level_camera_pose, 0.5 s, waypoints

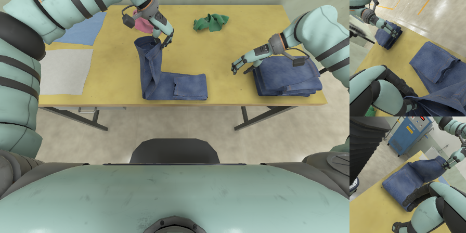R 273 401 333, -6 100 0, -100 -6 0, 32, tips 13 17 104, 18 62 106, 3 62 106. L -49 338 398, -21 97 9, -98 -21 -2, 0, tips 9 -29 104, 18 -36 103, 3 -41 105. Base. Head 0 63. Camera 1326, 0 95 32, 100 0 0
R568600333494600500400494500032t500500500i500500500m500500500 L488585350479597509402479498000t500500500i500500500m500500500 B500500500 E500500

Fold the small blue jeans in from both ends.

R577600333492600500400492500032 L505595350469594513405469496000t508466483i496520487m501512493 E500499
